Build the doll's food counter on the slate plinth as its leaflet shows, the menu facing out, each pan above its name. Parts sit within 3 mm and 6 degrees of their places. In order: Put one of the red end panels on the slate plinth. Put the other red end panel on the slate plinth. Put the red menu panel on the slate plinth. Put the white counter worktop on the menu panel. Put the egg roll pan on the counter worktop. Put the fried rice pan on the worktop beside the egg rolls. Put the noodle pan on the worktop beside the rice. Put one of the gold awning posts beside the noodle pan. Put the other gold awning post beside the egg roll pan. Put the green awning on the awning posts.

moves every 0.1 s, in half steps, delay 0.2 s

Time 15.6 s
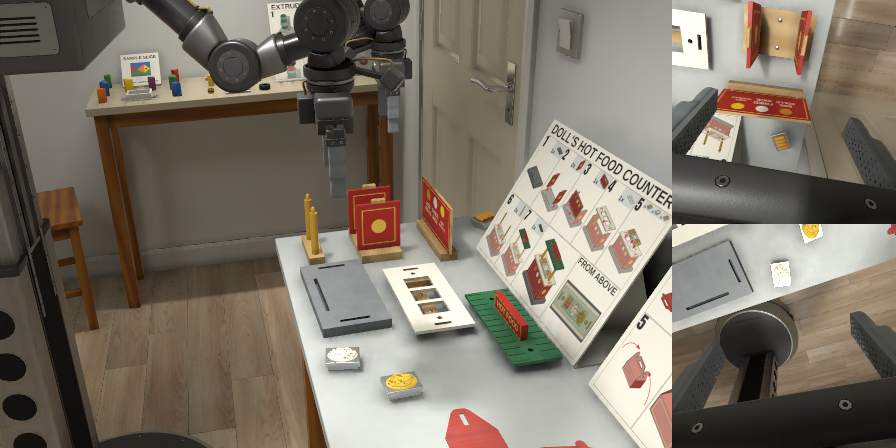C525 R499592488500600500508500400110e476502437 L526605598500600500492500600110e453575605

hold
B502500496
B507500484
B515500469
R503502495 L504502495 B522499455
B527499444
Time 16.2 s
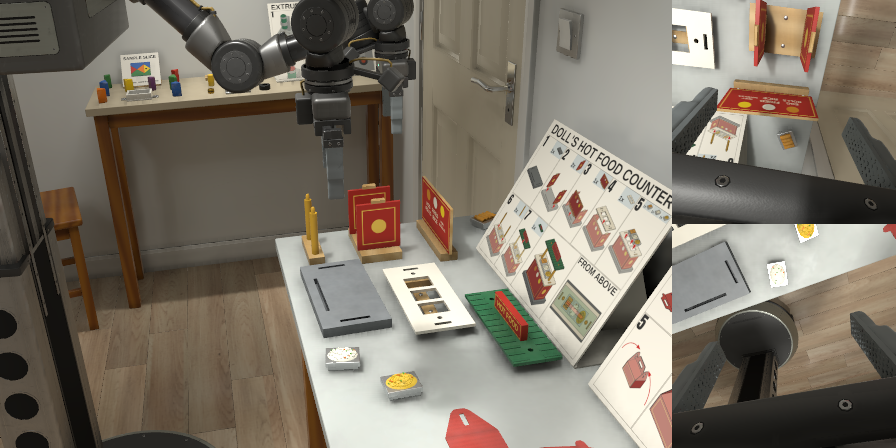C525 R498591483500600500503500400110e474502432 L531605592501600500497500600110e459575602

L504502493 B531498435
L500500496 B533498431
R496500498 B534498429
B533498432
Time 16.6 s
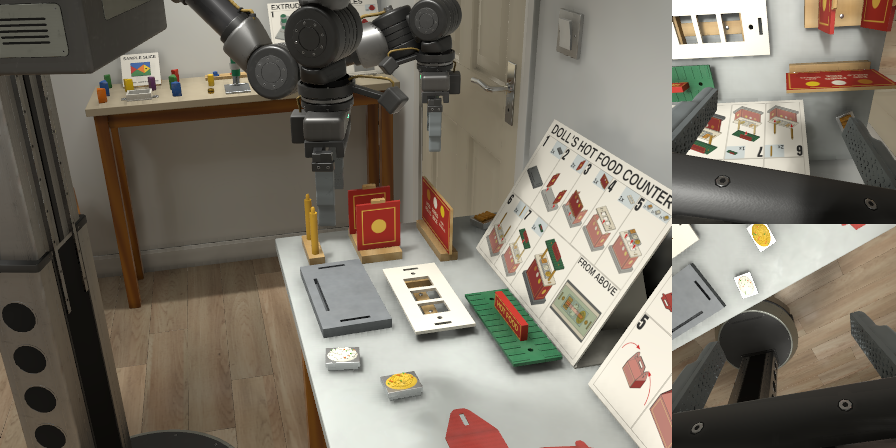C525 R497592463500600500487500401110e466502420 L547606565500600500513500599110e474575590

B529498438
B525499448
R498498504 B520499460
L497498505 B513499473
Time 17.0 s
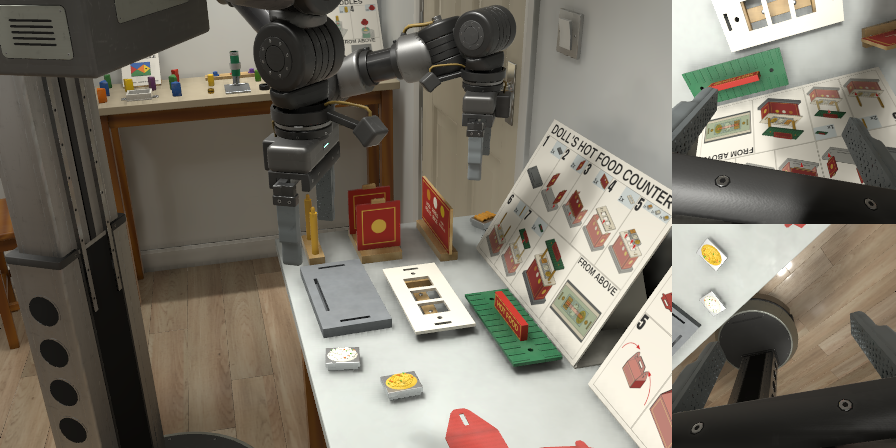C525 R490592438500600500466500406110e447502401 L560606527500600500534500594110e497575564

L499498506 B505500488
R499496506 L498498508
hold
L498498504
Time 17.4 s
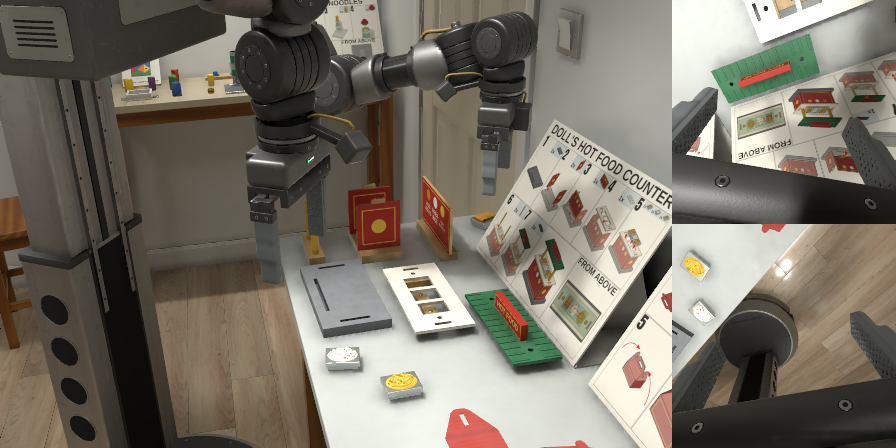C525 R488592433500600500461500408110e443502398 L562606518500600500539500592110e501575558

hold
hold
hold
hold
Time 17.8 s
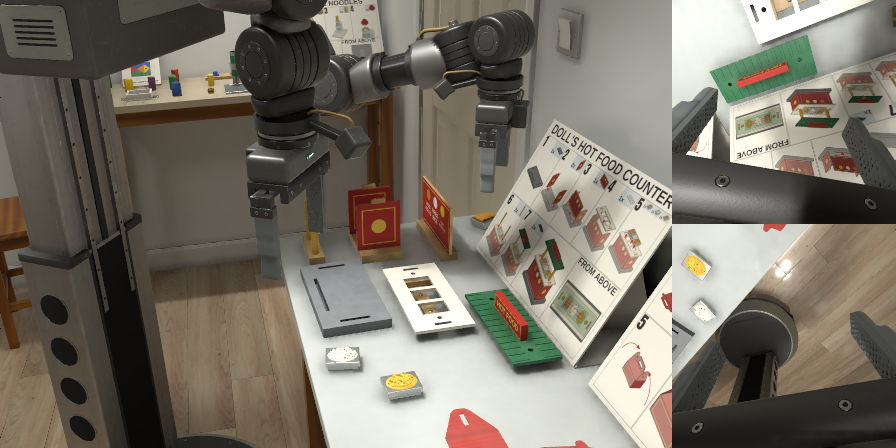C525 R488592433500600500461500408110e444502398 L562605519500600500538500592110e501575558

hold
hold
L503502499501502498500
L504506495501504494500
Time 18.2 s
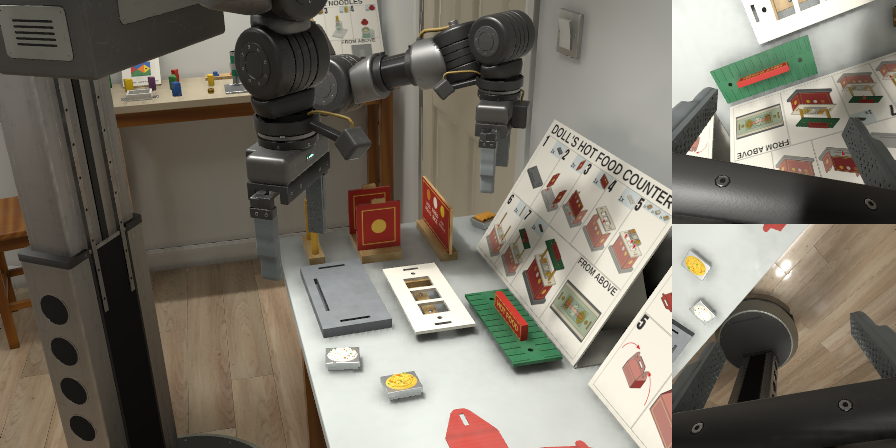C525 R488592434500600500461500408110e444502398 L562605519500600500539500592110e501575558

L506508492502508487500
L508510488503512481500
L512510484502516477500
L515508478502520474500
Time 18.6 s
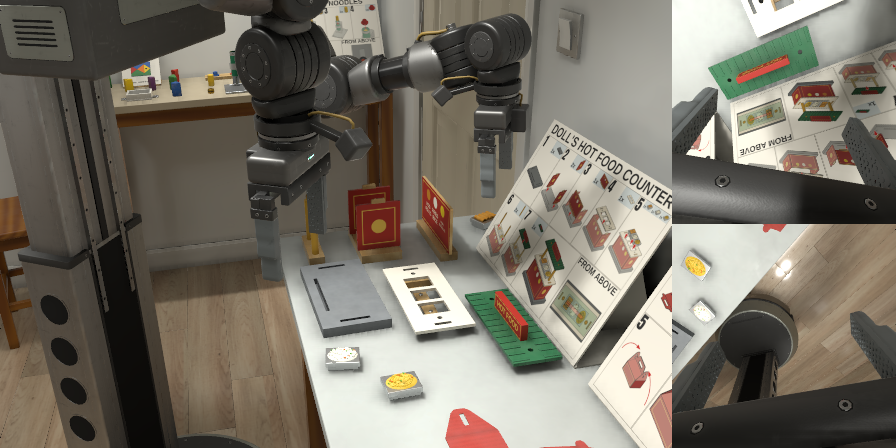C525 R488592433500600500461500408110e444502398 L563607517507600501543496590110e501576560

L517500470500526469500
L519488460500532464500
L522470451499540457500
L525448443499546453500
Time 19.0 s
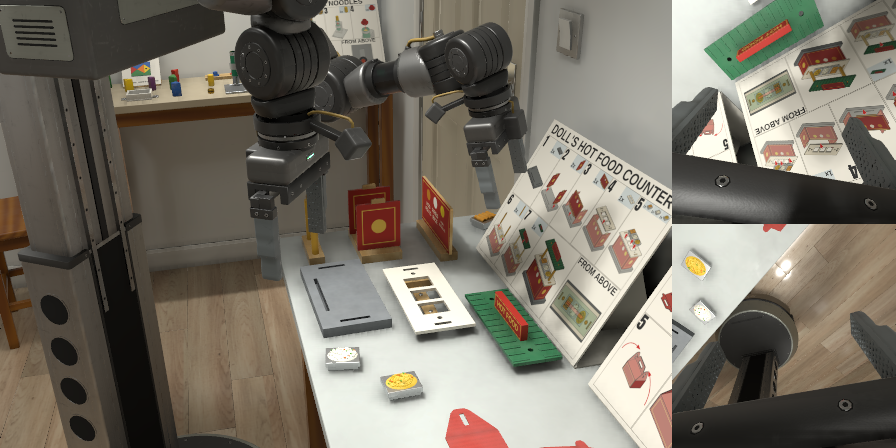C525 R488592433500600500461500408110e444502398 L567608512528596499555484582110e501578564

L524426436500554449500
L518410431501562447500
L503404430504568446500e566452543
L484412437510572447500e572440549
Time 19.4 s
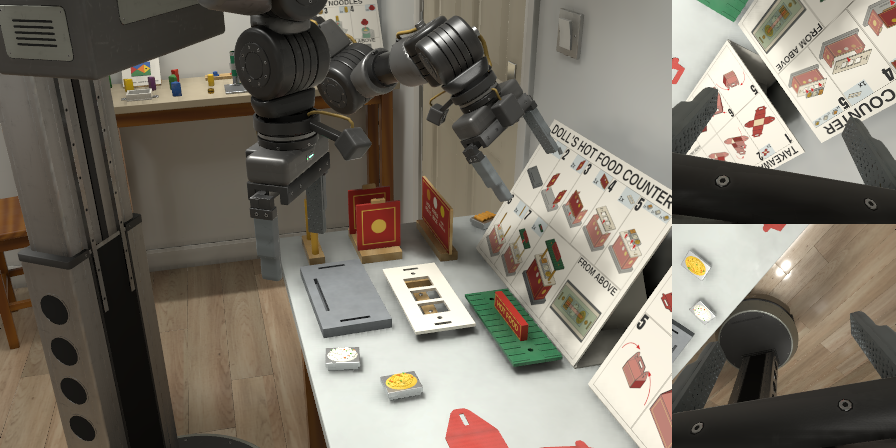C525 R488592433500600500461500408110e444502398 L572595499558580484571460558110e508576572

L464434451517574451500e569434554
L448466470525576459500e563432558
L436498495532576467500e558428559
L430528524539572475500e553426564
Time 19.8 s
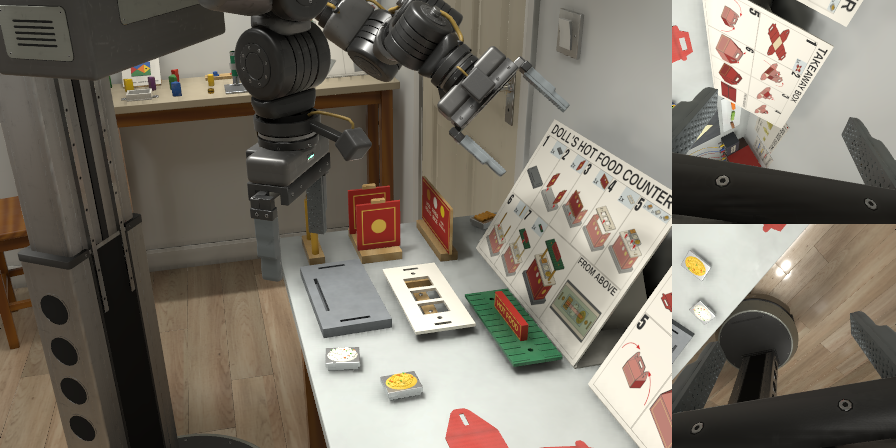C525 R488592433500600500461500408110e444502398 L565579486567558453568426506110e526560585

L431554555545568482500e545424567
L435572586547562490500e539422570
L440584613550556498500e532424571
L446586638552548503500e524426570
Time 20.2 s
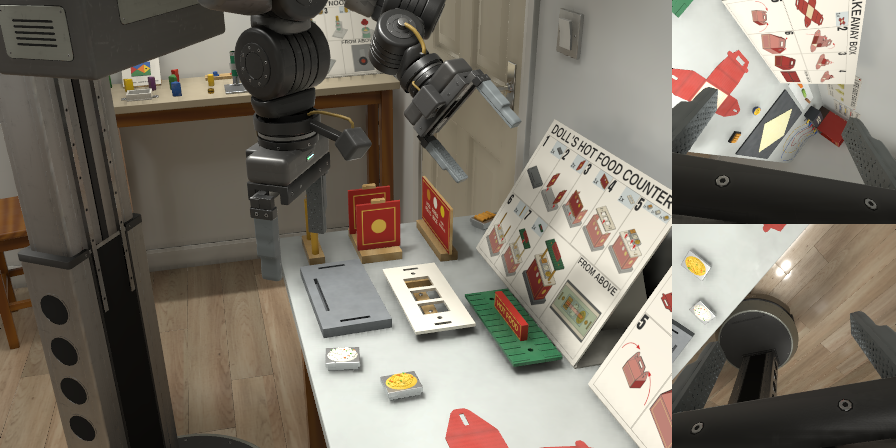C525 R488592433500600500461500408110e444502398 L550590497549566443545425452110e536545599

L447580659553542510500e516430568
L450568667551534514500e511434563
L451556669548528517500e505436558
L451546668544522519500e501444558
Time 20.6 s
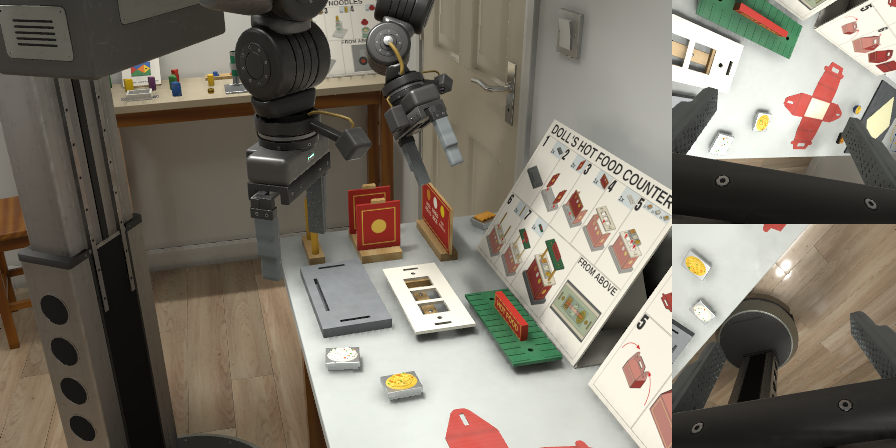C525 R488592433500600500461500408110e444502398 L539605525531585457529448420110e539534611

L451532659541516520500e499452553
L454520640535512519500e496460545
L457512624531510519500e493466537
L462506601525506517500e495472529
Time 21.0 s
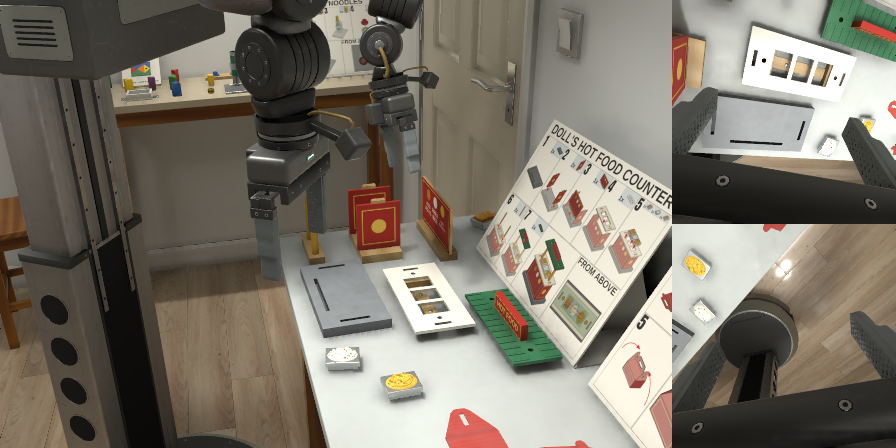C525 R488592433500600500461500408110e444502398 L529614560514597481521479404110e539522624

L468500578520504514500e496478522
L477498556513502509500e496484513
L486498533508502506500
hold
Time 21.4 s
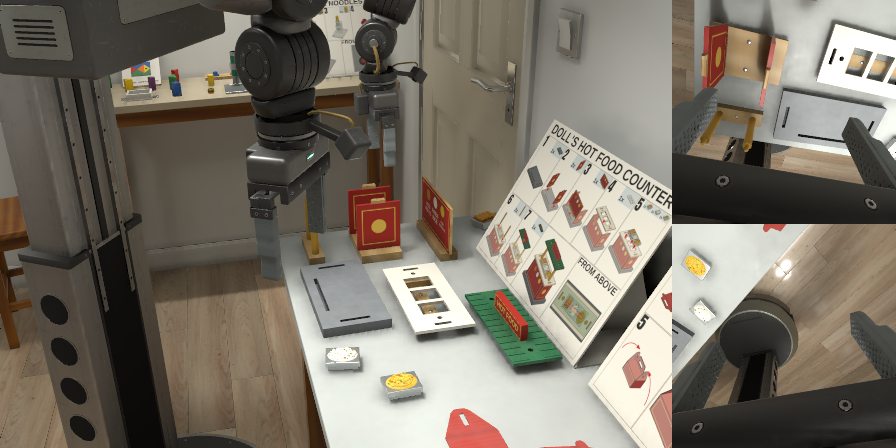C525 R488592433500600500461500408110e444502398 L520616581501600498518498402110e537516632

hold
L501500498
hold
L500500500500500500460
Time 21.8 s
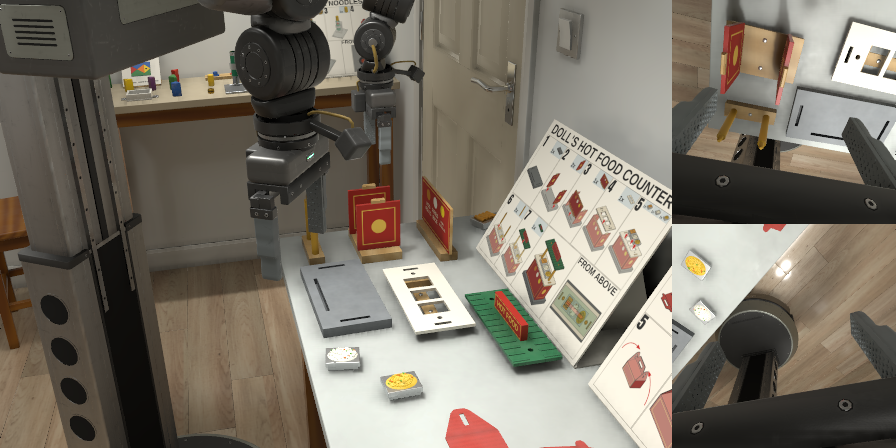C525 R488592433500600500461500408110e444502398 L519616583500600500517500401110e537515633

L500514500500500500460
L500534500500500500460
L500556500500500500460
L500568500500498500460
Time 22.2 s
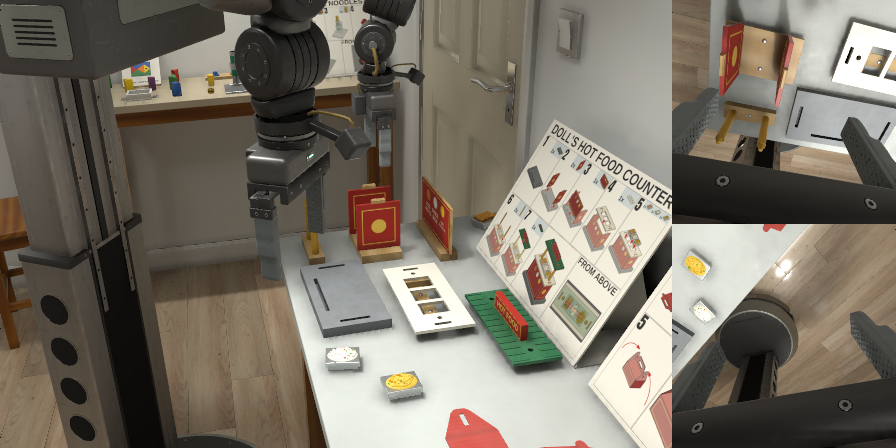C525 R488592433500600500461500408110e444502398 L520618583500600500517500401100e537516633

L500572500500498500461
L500568500
L497560501e495538488
L497548501
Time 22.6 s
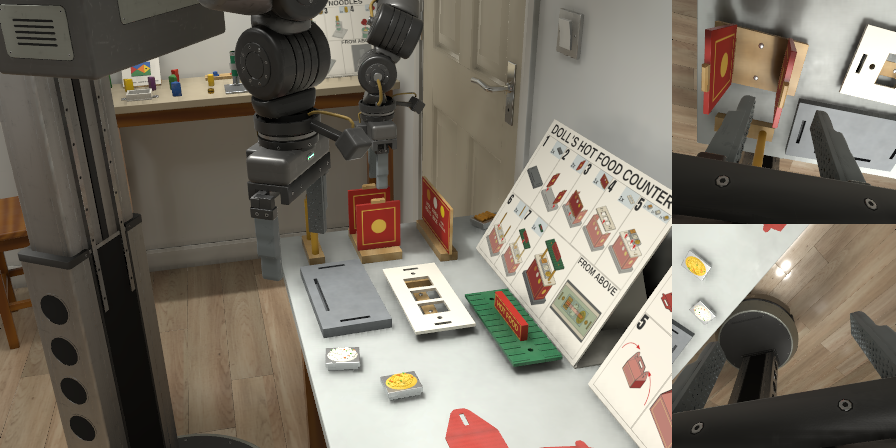C525 R488592433500600500461500408110e444502398 L520634583499600500518500402039e536529630

L500542500
L500540500
L500538500
L500534500
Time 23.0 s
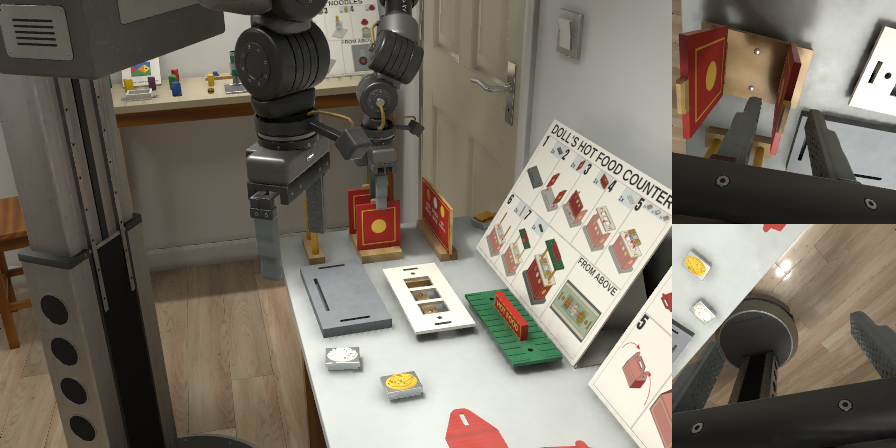C525 R488592433500600500461500408110e444502398 L519644583499600500518500402039e534535629

L500520500
hold
hold
L500500500501500498460
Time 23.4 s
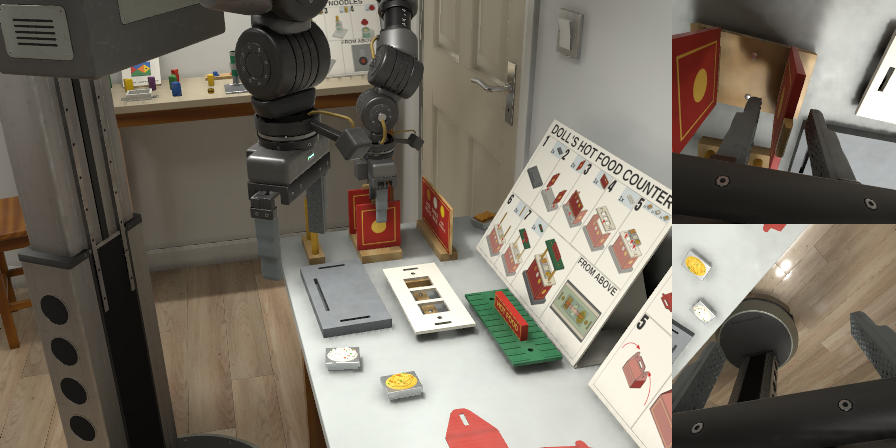C525 R488592433500600500461500408110e444502398 L519649583500600500518500402039e534539628

L500500500
hold
hold
hold
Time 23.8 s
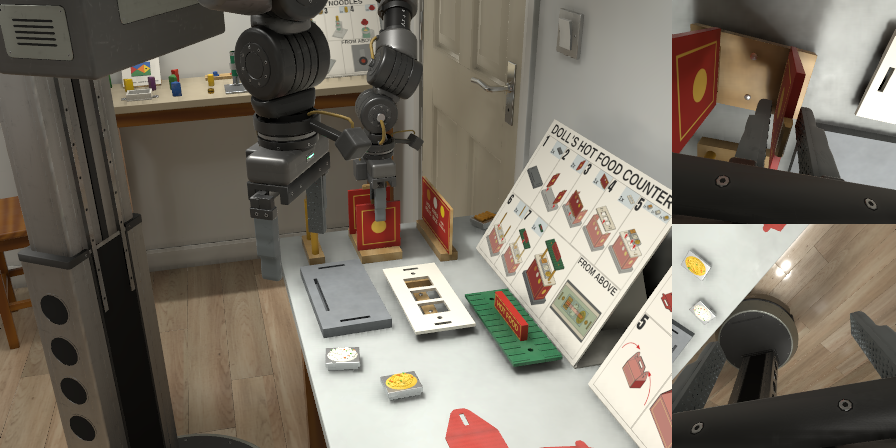C525 R488592433500600500461500408110e444502398 L519649583500600501518500402008e534539628

hold
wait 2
L500484500
L500466500
L500456500
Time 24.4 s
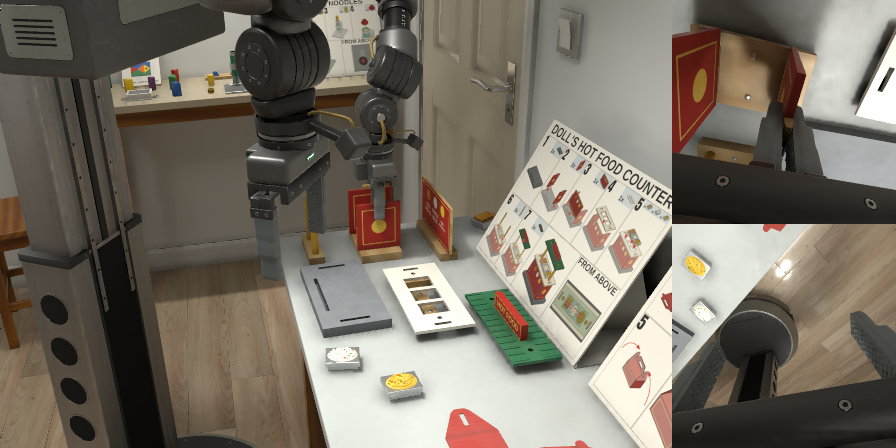C525 R488592433500600500461500408110e444502398 L519649583500600501518501402005e534539628

L497452496
L494450477e516468481
L490454453e522472451
L484462428
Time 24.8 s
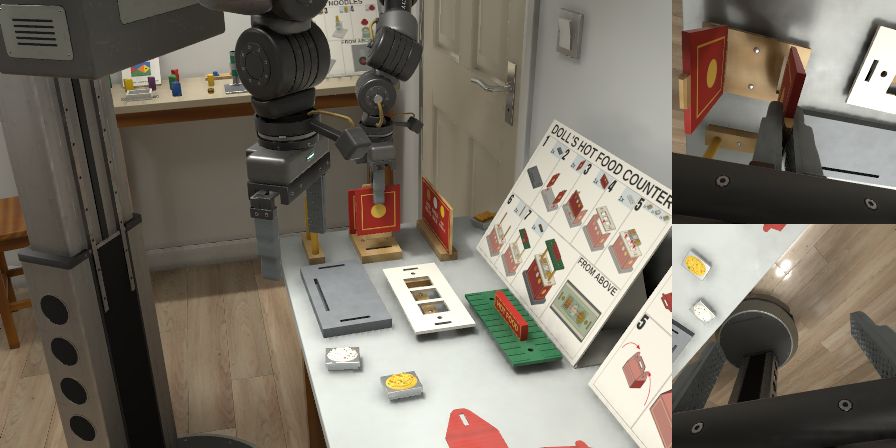C525 R488592433500600500461500408110e444502398 L519639582501600500518500402005e535534629

L479470407500498500500
L479480398
L477488397
L478494396e500504386
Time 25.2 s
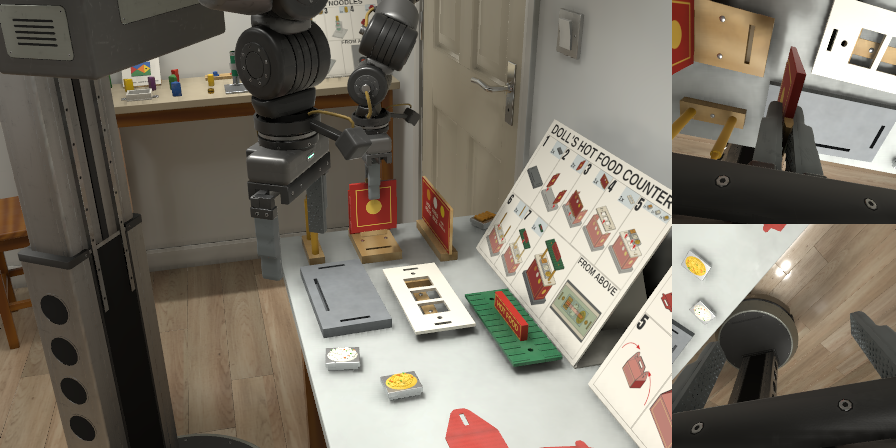C525 R488592433500600500461500408110e444502398 L516632565501600500519500402005e539530614

L477500397e492506389
L477504397e484512396
L477510397e478514400
L476520399e471518404
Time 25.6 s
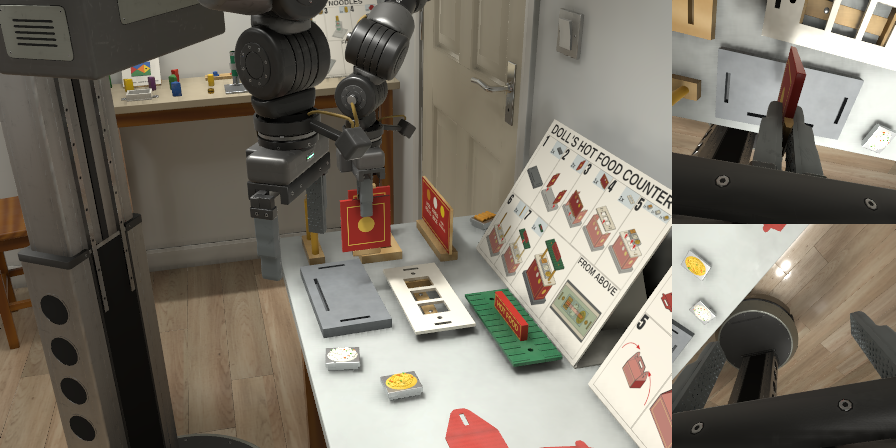C525 R488592433500600500461500408110e444502398 L511631543501600500519500402005e539531590

L479526403499498502500
L483536421
L488542443
L493542470
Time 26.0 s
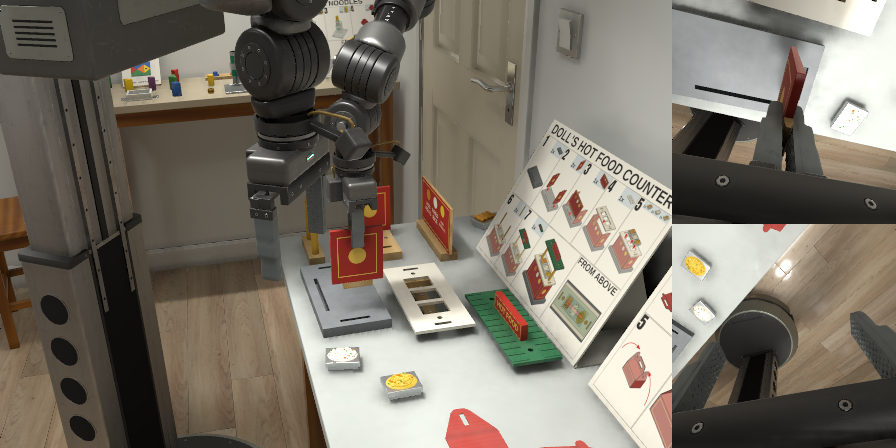C525 R488592433500600500461500408110e444502398 L506636521499600501520501402005e533535569

L497536492
L500522500
hold
hold
